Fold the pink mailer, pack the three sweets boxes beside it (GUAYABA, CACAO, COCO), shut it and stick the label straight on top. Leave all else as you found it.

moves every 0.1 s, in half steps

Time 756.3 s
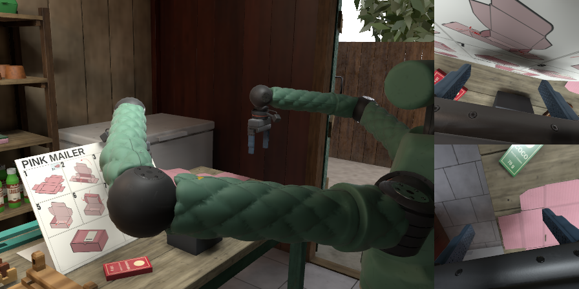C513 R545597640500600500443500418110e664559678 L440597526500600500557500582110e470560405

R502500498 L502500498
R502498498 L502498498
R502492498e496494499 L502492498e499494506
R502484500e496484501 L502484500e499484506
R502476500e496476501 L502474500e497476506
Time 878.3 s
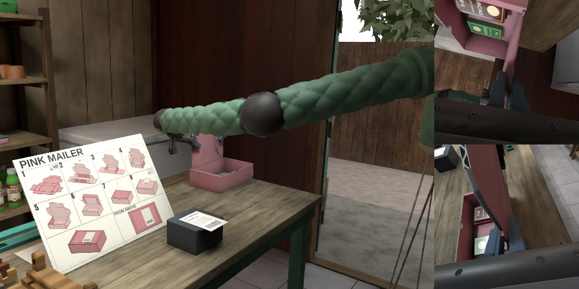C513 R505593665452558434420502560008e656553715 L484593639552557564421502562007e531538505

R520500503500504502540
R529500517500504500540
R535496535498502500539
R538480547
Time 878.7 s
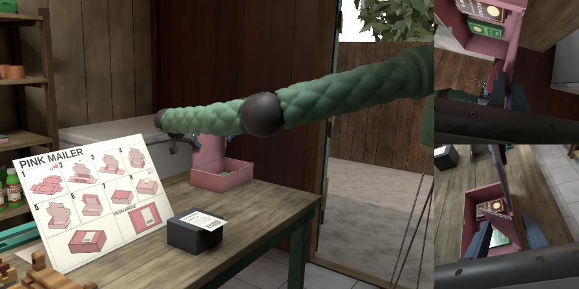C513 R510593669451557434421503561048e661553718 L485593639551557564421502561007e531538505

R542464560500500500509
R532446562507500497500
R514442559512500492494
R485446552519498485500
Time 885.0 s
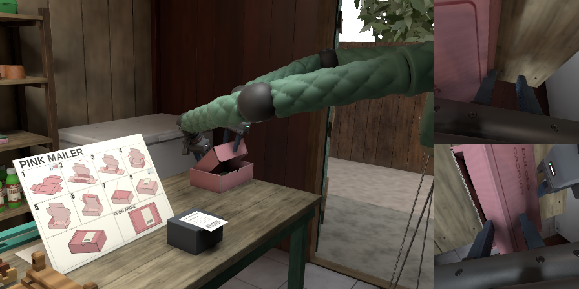C513 R516597641481597515424475560042e627509701 L491618660531587539421500562033e531534532

R514544492513500517500
R511540496513500517500
R509536495512500514500
R509534497508500512504 L504500499500500500503
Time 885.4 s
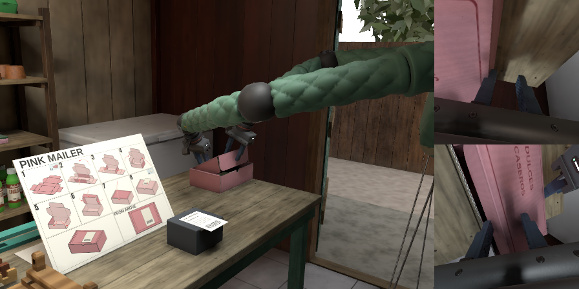C513 R518603639471593523427463557046e627511701 L491617660530587540421499562032e531534531

R509534497505500509500
R506530499503500505500
R504520499502500502497
R504512501500500500509
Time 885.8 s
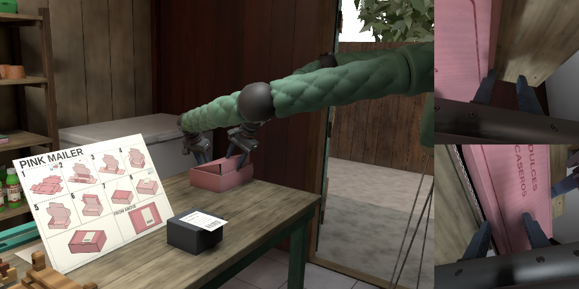C513 R520609638466590526429457556051e627514700 L491617660530587540421499562034e531534531

R506508499 L504500499
R511512494500502500518
R516522491
R519530487500500500504
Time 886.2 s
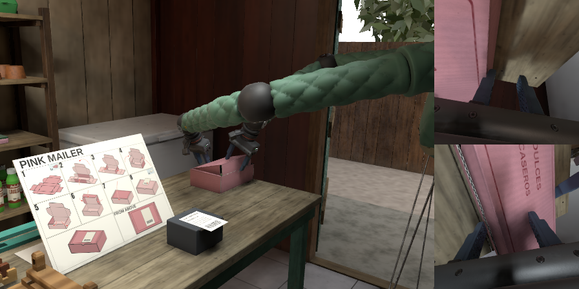C513 R521612637466590527429457556068e627515700 L491618660530587540421499562035e531534531

R516534489
R514532490e495518491
R509528494
R507522497
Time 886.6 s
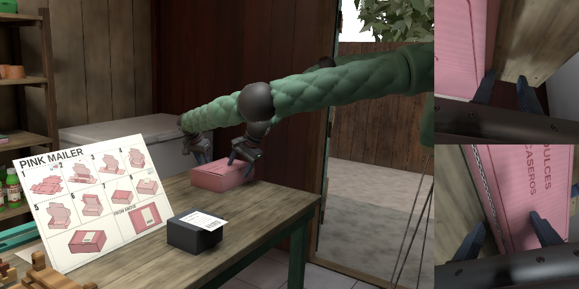C513 R524618635466590526429457556072e626518699 L491617660531587540421500562035e531534531

R504512499
hold
hold
R504468503496500499497 L485474495
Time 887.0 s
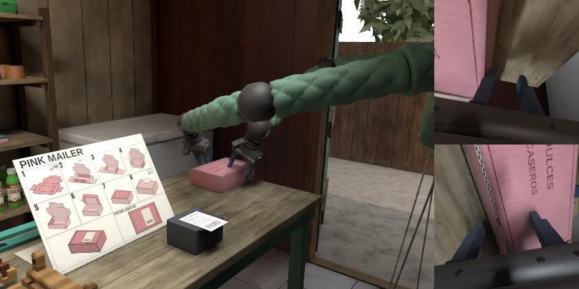C513 R524619635466590527429457556073e626519699 L491618660531587540421500562035e531534531

R503436509494498499500 L464448487
R499432526483496503489 L451428467
R501458543471494505481 L453432445
R500480555464494508500 L465444425500498502500e487468445
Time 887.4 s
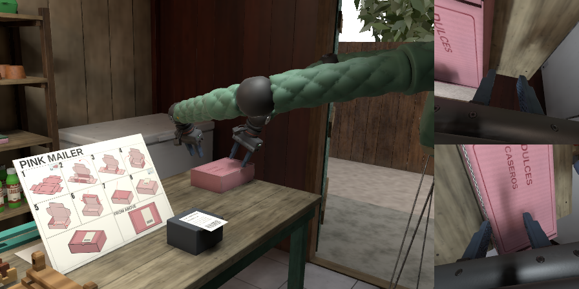C513 R524608639464592515428462559051e634515708 L482605653530587540421499562035e530529526

R498488557464494510490 L479458413499498506500
R500492557462492509500 L496476398500498512500
R500492555462492509489 L513490393500498514500
R498490555464492510500 L519496394499498516500e503480389
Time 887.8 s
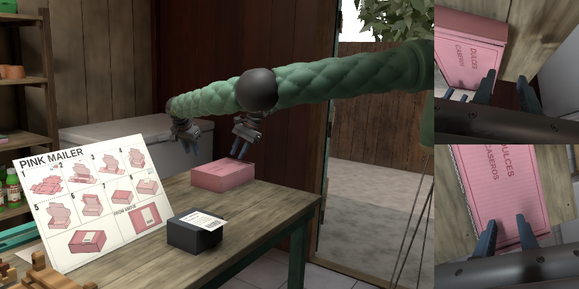C513 R523606650459591489427474563030e648520720 L480600634523589540420494560035e528522504

R498492557464492510490 L519498392499498516500e510478388
R500490555462492509500 L521500394499498516500e515482393
R500490557462492509490 L519498392499496516503e518482398
R500488555464492510500 L520496396500496514500e524484401
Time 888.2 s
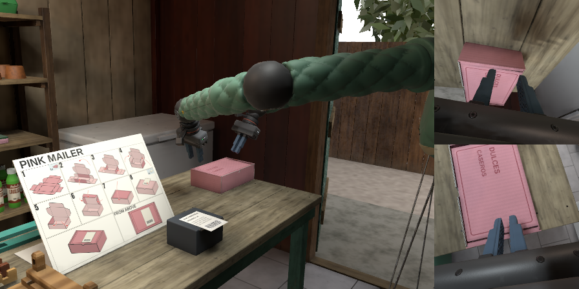C513 R522604662455582464425487564010e661530727 L484600611511591540421484559035e531517480

R500488555464494508490 L521496394500498514500e527484403
R502490555464494508500 L521500392498498514500
R503490553464492508500 L519498392497496516500
R502492535476494508500 L519496394499496516500
